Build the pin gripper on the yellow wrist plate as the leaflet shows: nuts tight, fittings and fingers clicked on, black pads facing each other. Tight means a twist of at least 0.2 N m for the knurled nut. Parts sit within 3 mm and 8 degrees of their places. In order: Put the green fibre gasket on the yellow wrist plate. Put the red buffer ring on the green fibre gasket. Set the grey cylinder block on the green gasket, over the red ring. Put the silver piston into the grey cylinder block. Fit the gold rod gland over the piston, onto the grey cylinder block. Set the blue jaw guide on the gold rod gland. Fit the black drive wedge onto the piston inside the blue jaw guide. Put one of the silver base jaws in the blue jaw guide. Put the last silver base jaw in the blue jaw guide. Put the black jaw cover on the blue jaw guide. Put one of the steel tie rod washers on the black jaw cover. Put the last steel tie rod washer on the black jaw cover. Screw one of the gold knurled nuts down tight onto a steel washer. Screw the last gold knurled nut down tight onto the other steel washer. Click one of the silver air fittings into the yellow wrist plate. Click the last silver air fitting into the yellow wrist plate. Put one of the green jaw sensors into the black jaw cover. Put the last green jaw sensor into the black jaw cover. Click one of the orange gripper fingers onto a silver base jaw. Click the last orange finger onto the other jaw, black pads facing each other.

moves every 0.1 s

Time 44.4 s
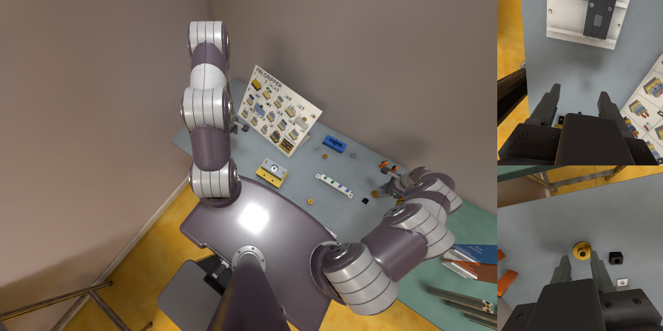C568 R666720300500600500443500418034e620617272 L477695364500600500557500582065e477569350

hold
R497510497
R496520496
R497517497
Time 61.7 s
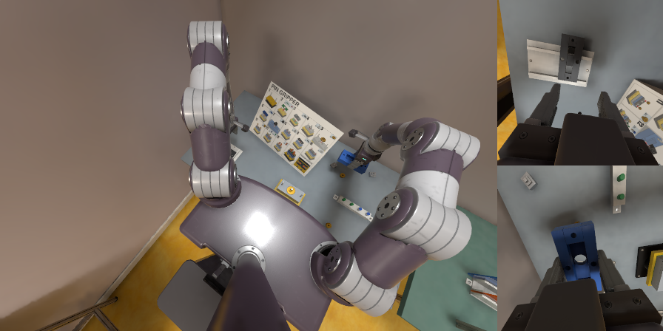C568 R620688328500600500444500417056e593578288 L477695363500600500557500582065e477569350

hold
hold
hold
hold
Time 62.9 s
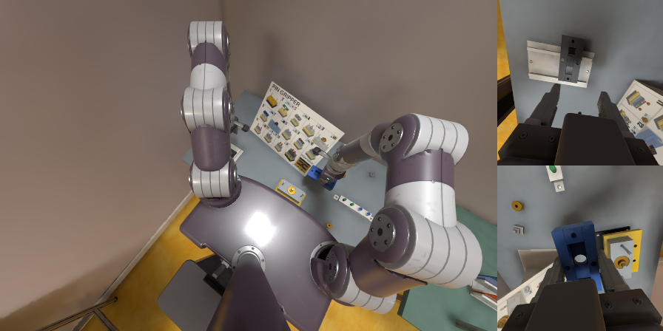C568 R579689308501600500443501418056e573566284 L477695364500600500557500582065e478569350

R441503469
R445503471
R455502476500501501500
R468502482
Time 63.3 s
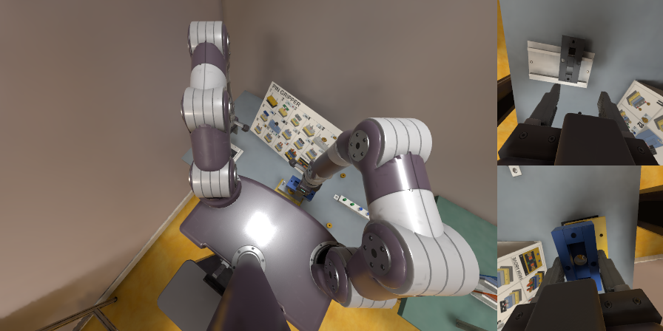C568 R558691297501600500443501418056e558565282 L477695364500600500557500582065e478569350

R484501489
R495500496
hold
hold
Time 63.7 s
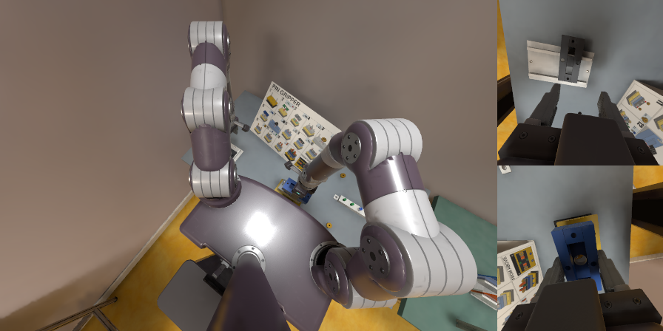C568 R555692296500600500442500418056e554565282 L477695364500600500557500582065e478569350

hold
hold
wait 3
R500499499
hold
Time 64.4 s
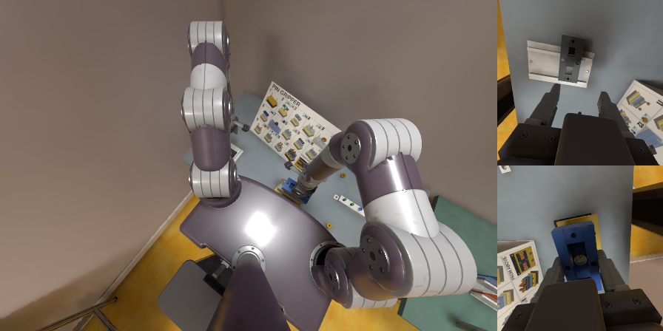C568 R554692296500600500442500418056e554565282 L477695364500600500557500582065e478569350

hold
hold
R497499508
R495500515500499500500
R497500511
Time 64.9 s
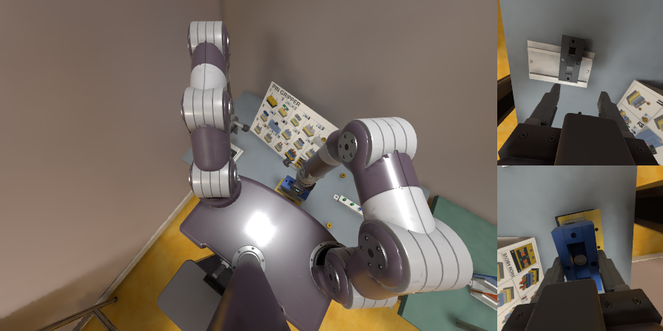C568 R553692300500600499443500418056e553566284 L477695364500600500557500582065e478569350

hold
R500502498
R501505497
R501505499
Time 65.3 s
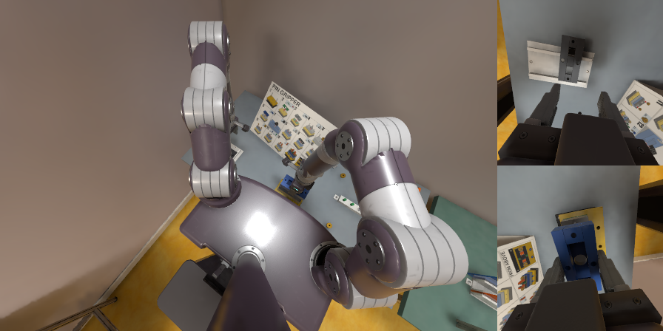C568 R553694300500600500443500418056e553568285 L477695364500600500557500582065e478569350

R500505500
hold
hold
hold
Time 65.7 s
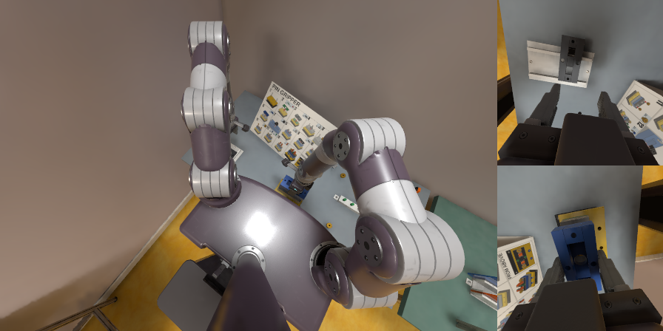C568 R553696300500600499443500418056e553569285 L477695364500600500557500582065e478569350

R500506499
R500514499
R500517499
R500516499
